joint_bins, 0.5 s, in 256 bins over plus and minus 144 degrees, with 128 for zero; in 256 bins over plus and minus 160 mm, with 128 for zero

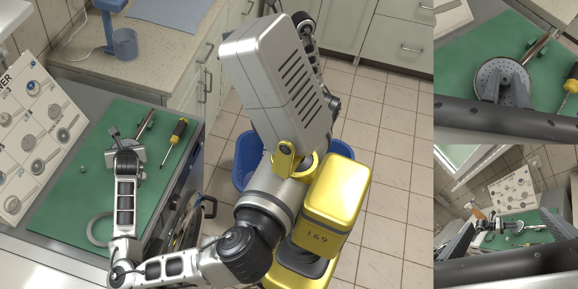R joints 6 42 54 132 -76 83 8, 347 -316 1194, 75 64 -15, 56 -75 -35, 110. L joints 51 23 -62 94 -135 48 11, 545 -36 911, 52 -61 -60, -76 -65 0, 19. Torso joints 414. Base. Camera -57 604 1996, 26 -57 -78, -89 -46 3

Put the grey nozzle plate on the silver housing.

128 128 128 128 128 128 128 255 129 128 129 129 129 129 128 74 128 128 128 128
